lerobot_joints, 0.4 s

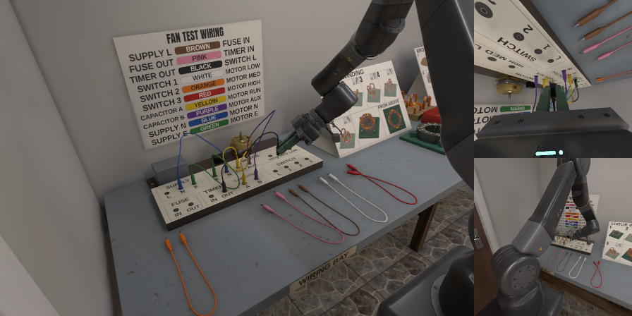R joints 15 49 78 61 57 -112, 632 -18 933, 37 66 -65, -87 50 1, 11. Torso joints 481. Base. Camera 30 431 1335, 78 -38 -49, -48 -88 -9
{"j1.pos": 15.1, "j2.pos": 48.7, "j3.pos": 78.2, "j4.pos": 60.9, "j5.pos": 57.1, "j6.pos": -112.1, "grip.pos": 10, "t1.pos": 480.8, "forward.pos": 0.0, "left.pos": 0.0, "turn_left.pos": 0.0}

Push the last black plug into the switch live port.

{"j1.pos": 14.3, "j2.pos": 52.6, "j3.pos": 77.9, "j4.pos": 63.2, "j5.pos": 54.4, "j6.pos": -115.9, "grip.pos": 0, "t1.pos": 480.9, "forward.pos": -0.1, "left.pos": 0.1, "turn_left.pos": 0.0}
